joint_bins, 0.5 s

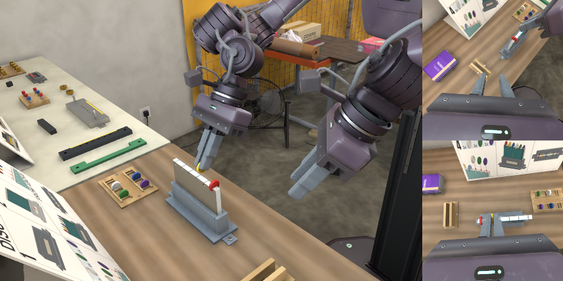R joints 46 21 -43 89 -78 -62 -68, 601 -73 1015, 52 6 -85, 11 -99 0, 4. L joints 70 53 -72 107 -62 -12 -92, 546 125 1059, 36 -39 -84, -74 -68 0, 30. Torso joints 837. Base. Camera 870 437 1402, -43 -75 -51, -84 53 -7

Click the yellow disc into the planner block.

127 126 124 127 134 126 126 0 128 128 128 128 128 128 128 69 128 128 128 128
